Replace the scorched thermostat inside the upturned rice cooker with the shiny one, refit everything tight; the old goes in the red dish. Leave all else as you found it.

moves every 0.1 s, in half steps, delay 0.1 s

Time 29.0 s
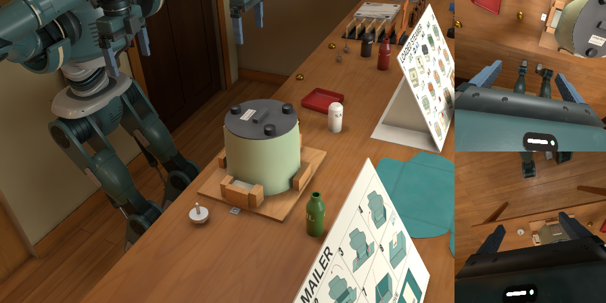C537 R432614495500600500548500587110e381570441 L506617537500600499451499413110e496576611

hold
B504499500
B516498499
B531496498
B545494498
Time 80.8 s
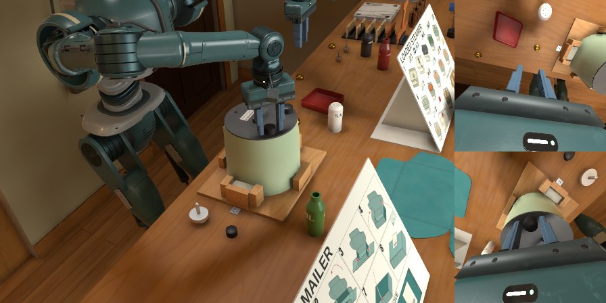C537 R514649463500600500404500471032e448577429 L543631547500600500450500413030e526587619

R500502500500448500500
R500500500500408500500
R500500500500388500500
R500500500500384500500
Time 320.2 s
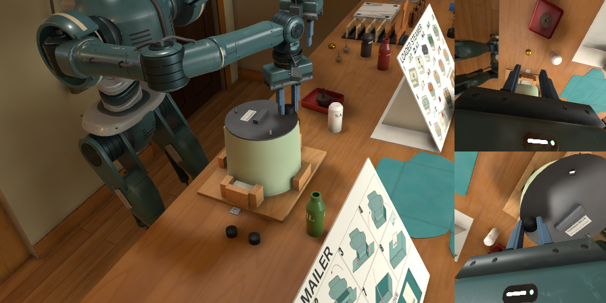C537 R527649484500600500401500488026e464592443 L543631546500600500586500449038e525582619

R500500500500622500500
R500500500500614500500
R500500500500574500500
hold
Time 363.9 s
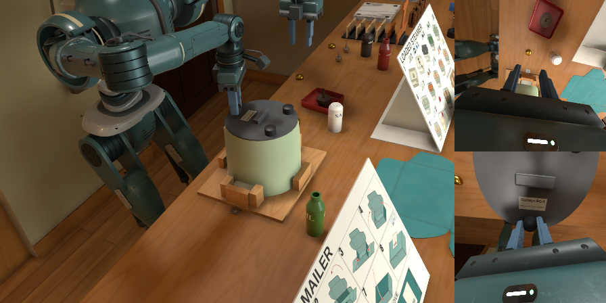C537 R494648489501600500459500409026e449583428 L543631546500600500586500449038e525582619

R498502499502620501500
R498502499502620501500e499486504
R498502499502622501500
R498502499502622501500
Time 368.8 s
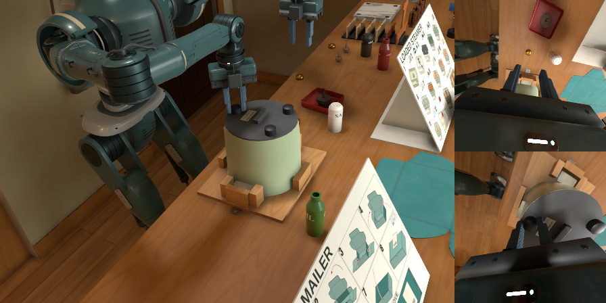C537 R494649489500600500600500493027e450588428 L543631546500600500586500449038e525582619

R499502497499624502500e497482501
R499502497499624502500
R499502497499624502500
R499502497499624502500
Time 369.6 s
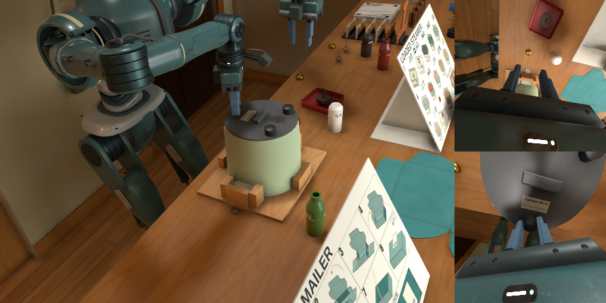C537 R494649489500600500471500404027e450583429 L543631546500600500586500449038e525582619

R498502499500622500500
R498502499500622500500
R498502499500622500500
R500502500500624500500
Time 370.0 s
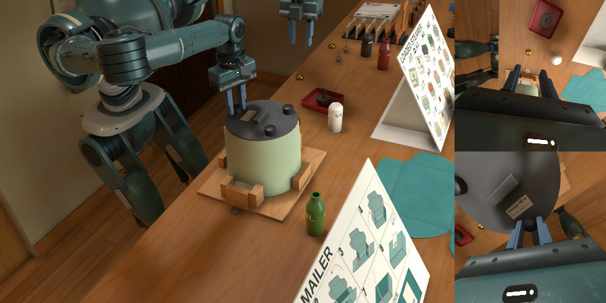C537 R494649488500600500408500461027e449579429 L543631546500600500586500449038e525582619

R499502502500616500500
R500502500500574500500
hold
R500502500502504501500
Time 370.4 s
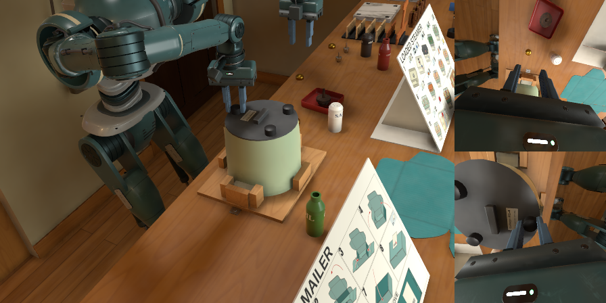C537 R494649488500600500404500526027e449578430 L543631546500600500586500449038e525582619

hold
R500500500500498500511
R500500500500496500500
R500500500500484500500
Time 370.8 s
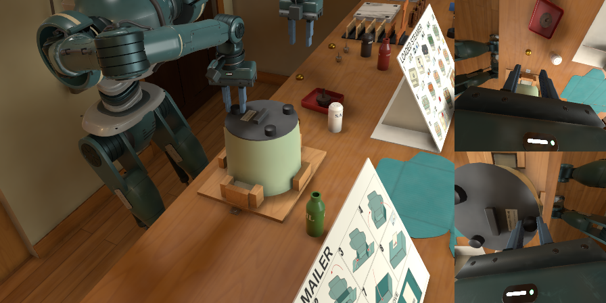C537 R494649488500600500404500526035e449578430 L543631546500600500586500449038e525582619

R500500500500444500500
R500500500500402500500
R500500500500382500500
R500500500500378500500e503512499
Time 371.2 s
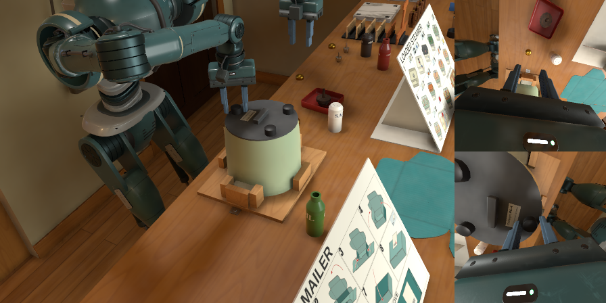C537 R494649488500600500402500478038e449581429 L543631546500600500586500449038e525582619

R502500501500378500500
R500500500500376500500
R500500500500378500500
R500500500500378500500
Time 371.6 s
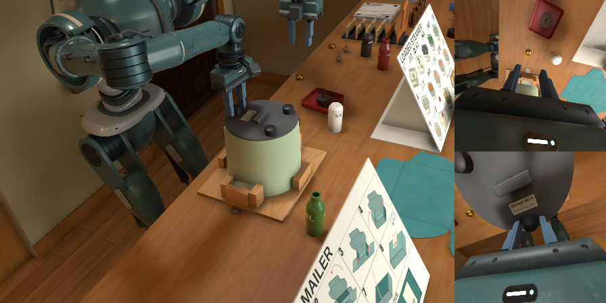C537 R494649488499600500456499410038e450583428 L543631546500600500586500449038e525582619

R500500500500376500500e501510498
R500500500502378501500
R500500500502378501500
R500500500501378498500
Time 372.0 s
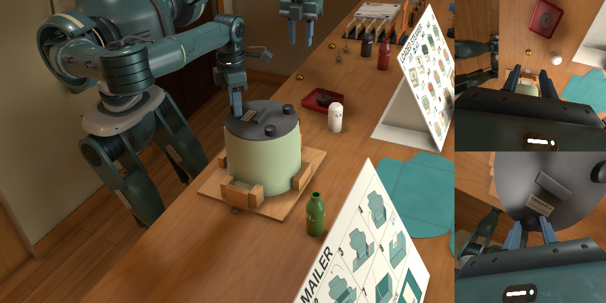C537 R494649489499600500542500409038e450586428 L543631546500600500586500449038e525582619

R500500500501378498500e499506497
R500500500500376500500
R500500500500378500500
R500500500500378500500
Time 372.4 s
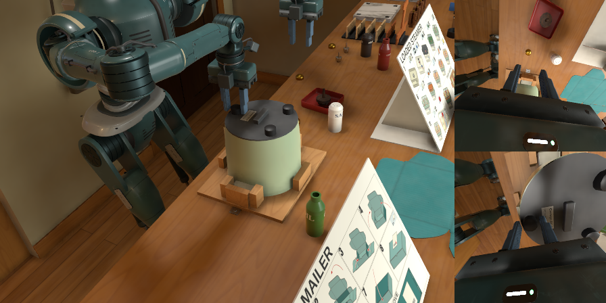C537 R494649489500600500597500476038e450588428 L543631546500600500586500449038e524582619

R500500500500378500500
R500500500500376500500e499504497
R500502500500378500500
R500500500500378500500
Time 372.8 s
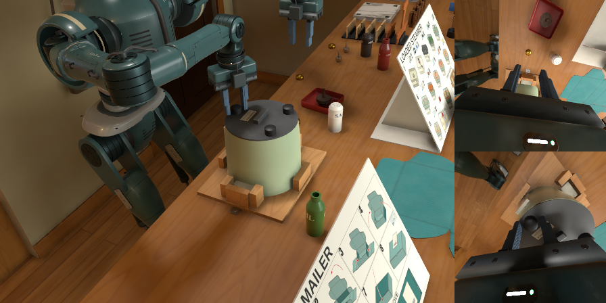C537 R494649489500600500580500561038e450590427 L543631546500600500586500449038e525582619

R500500500500378500500
R500500500500386500500
R500500500500426500500
R500500500
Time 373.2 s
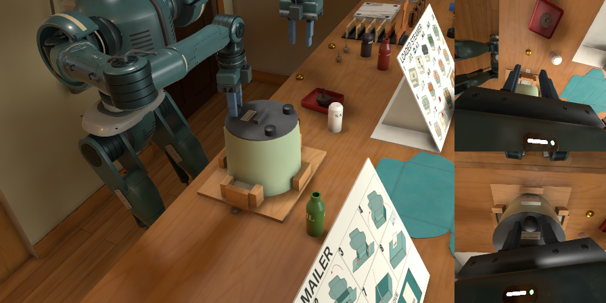C537 R494649489500600500509500600038e450592427 L543631546500600500586500449038e525582619

hold
hold
R500500500500504500462
R500500500500514500500
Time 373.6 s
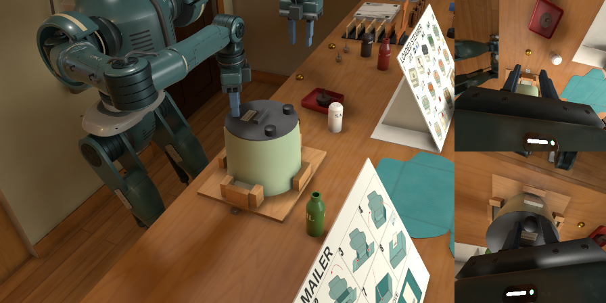C537 R494649489500600500504500600038e450592427 L543631546500600500586500449038e525582619

R500500500500556500500e498490499
R501500498500598500500
R501502498500618500500
R501502498500622500500
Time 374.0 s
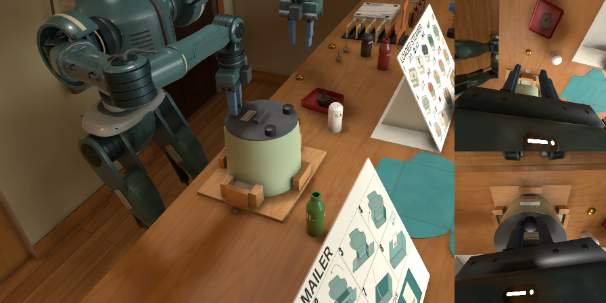C537 R494649489500600500551500586027e450591427 L543631546500600500586500449038e525582619

R501502498500622500500
R501502498500622500500e498490499
R501502498500624500500
R499502497500624500500
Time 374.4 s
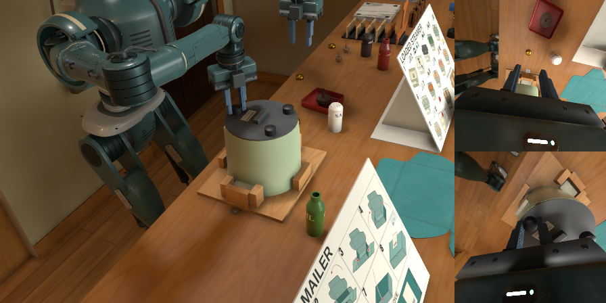C537 R494649489500600500596500527027e450589428 L543631546500600500586500449038e524582619

R499502497500622500500e496488499
R499502497500624500500
R499502497500622500500
R499502497499624502500
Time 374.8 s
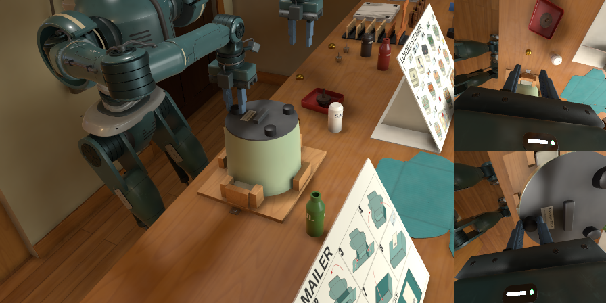C537 R494649489500600500574500433027e450587428 L543631546500600500586500449038e525582619

R499502497499624502500
R499502497502624501500e499484504
R499502497502624501500
R498502499502622501500
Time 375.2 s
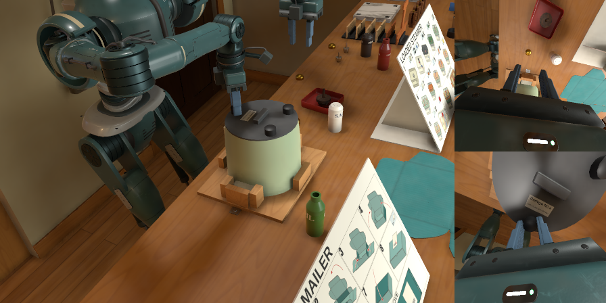C537 R494649489500600500494500400027e450584428 L543631546500600500586500449038e524582619

R498502499501624503500
R498502499501622503500
R498502499500622500500
R498502499500624500500e497480503
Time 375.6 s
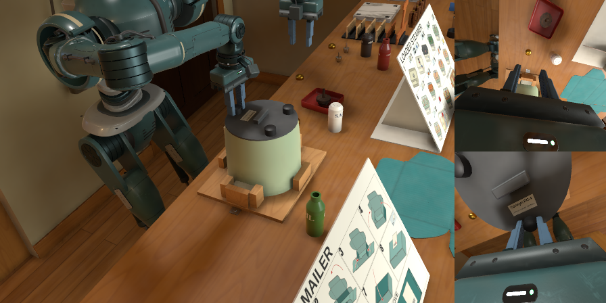C537 R494649489500600500419500442027e449582429 L543631546500600500586500449038e525582619

R498502499500624500500
R500502500499616502500
R500502500500572500500
R500502500500528500500
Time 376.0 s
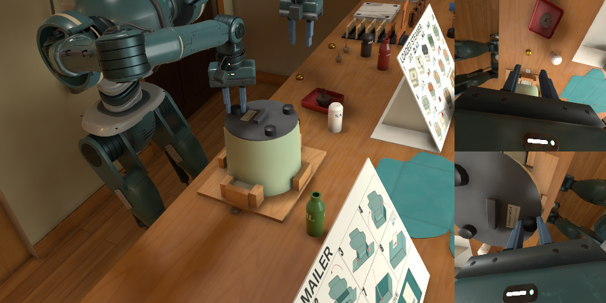C537 R494649488500600500401500514027e449579430 L543631546500600500586500449038e525582619

hold
hold
R500500500500496500511
R500500500500484500500
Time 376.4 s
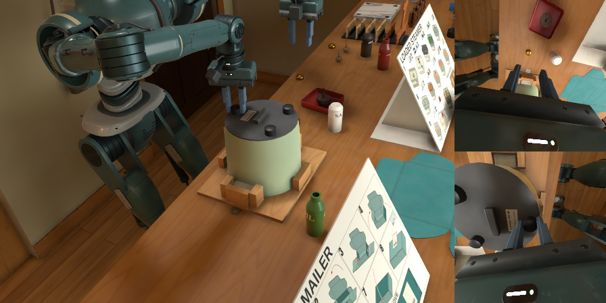C537 R494649488500600500404500527027e449578430 L543631546500600500586500449038e525582619

R500500500500444500500
R500500500500402500500
R500500500500382500500
R500500500500378500500
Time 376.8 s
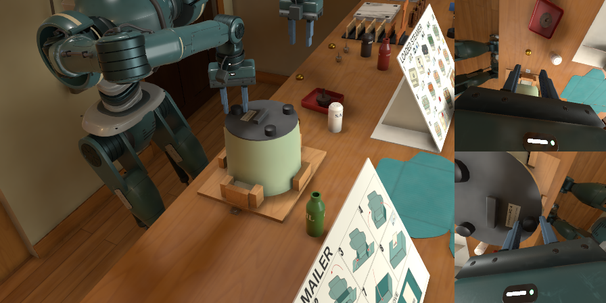C537 R494649489500600500401500489038e449580429 L543631546500600500586500449038e525582619

R500500500500378500500e501510498
R501500498500378500500
R501500498500376500500
R500500500501376498500
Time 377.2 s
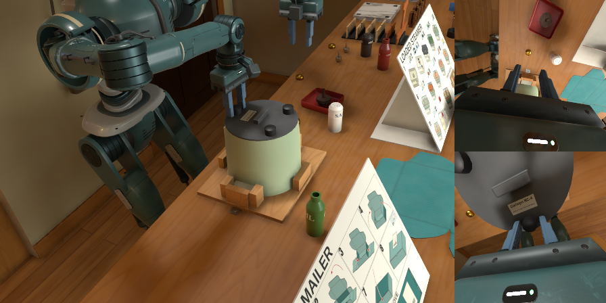C537 R494649488499600500455500411038e450584428 L543631546500600500586500449038e524582619

R500500500501376498500
R500500500500376500500e501508498
R500502500500380500500
R500500500500378500500
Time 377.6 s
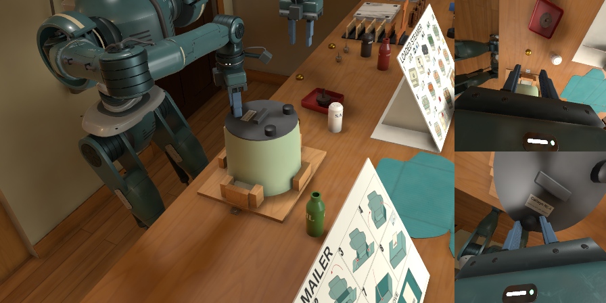C537 R494649488500600500542500409038e450586428 L543631546500600500586500449038e525582619

R500500500500376500500
R500500500500378500500
R500500500500378500500e502508501
R500500500500378500500
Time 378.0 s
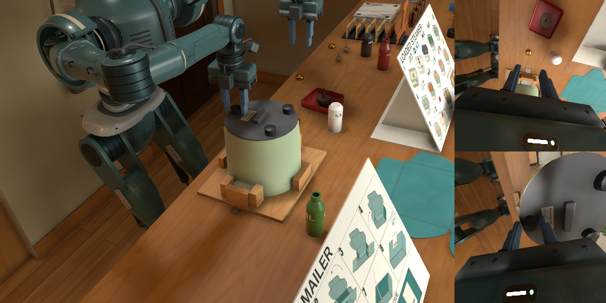C537 R494649488499600500597501475038e450589427 L543631546500600500586500449038e525582619

R500500500500376500500
R500500500500376500500e499504497
R500500500500378500500
R500500500500378500500
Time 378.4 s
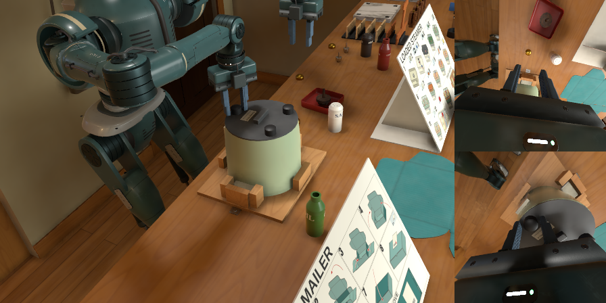C537 R494649488500600500580500560038e450590427 L543631546500600500586500449038e525582619

R500502500502376501500
R500500500502386501500
R500500500500428500500
R500500500500472500500
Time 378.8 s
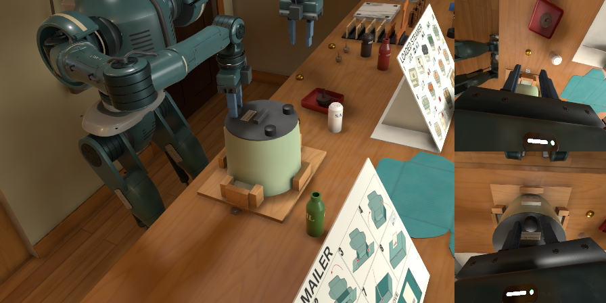C537 R494649488499600500509500600038e450592427 L543631546500600500586500449038e525582619

hold
R500500500500500500500
R500500500500500500462
R502500501500504500500
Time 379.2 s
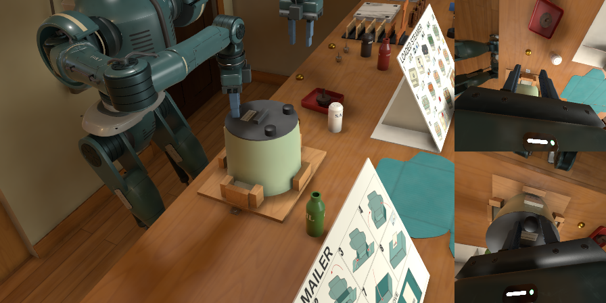C537 R494649488499600500504500600038e450592427 L543631546500600500586500449038e525582619

R502500501500516500500
R501500498498554499500e498488499
R501500498498592499500
R501500498498612499500
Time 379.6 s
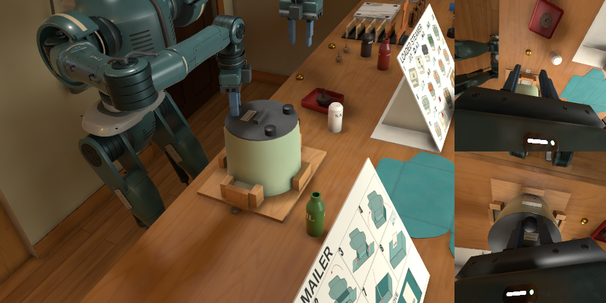C537 R494649489500600500529500596026e450591427 L543631546500600500586500449038e525582619

R501500498498618499500
R501500498500618500500
R501500498500618500500
R501500498499618502500e498486499
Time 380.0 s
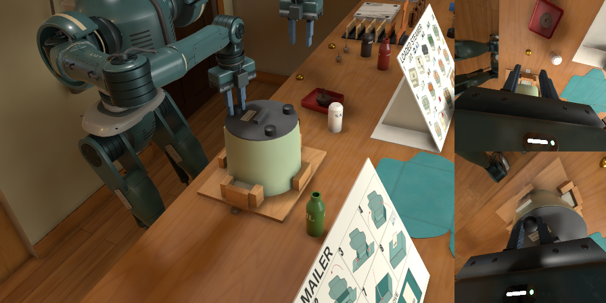C537 R494649489500600500591500541026e450590427 L543631546500600500586500449038e525582619

R501500498499618502500
R499500497499616502500
R499500497499616502500
R499500497499616502500
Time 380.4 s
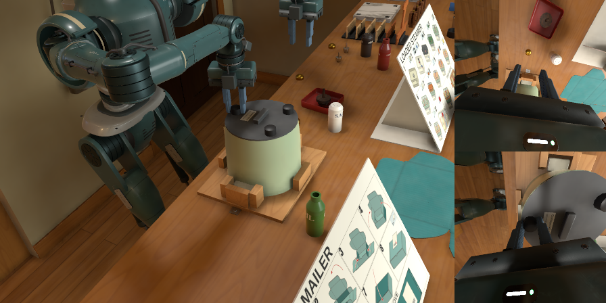C537 R494649489500600500591500459026e450588428 L543631546500600500586500449038e525582619

R499500497499618502500
R499500497499618502500e501484504
R499500497501612503500
R499500497502592501500
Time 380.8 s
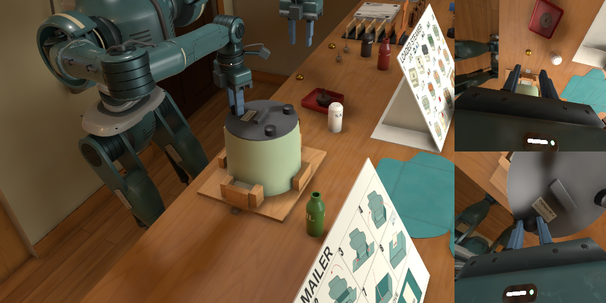C537 R494649489500600500529500404026e450585428 L543631546500600500586500449038e525582619

R498500499500564500500
R498500499500550500500
R498500499502548501500
R498500499502548501500
